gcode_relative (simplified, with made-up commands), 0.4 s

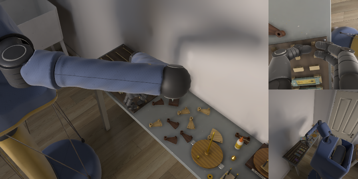R 551 -261 820, 0 -1 -100, -99 11 0, 9, tips 0 -16 159, 15 15 160, -15 14 160. Base. Camera 58 -1063 2033, 34 56 -75, 82 -57 -5

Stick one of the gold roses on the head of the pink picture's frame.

G91 G1 X0.0 Y0.0 Z0.0 A0.0 B0.0 C0.0 S0.0
M100 (thumb) 0.0 4.3 0.0
M100 (index) 0.0 -5.1 0.1
M100 (middle) 0.0 -5.5 0.1
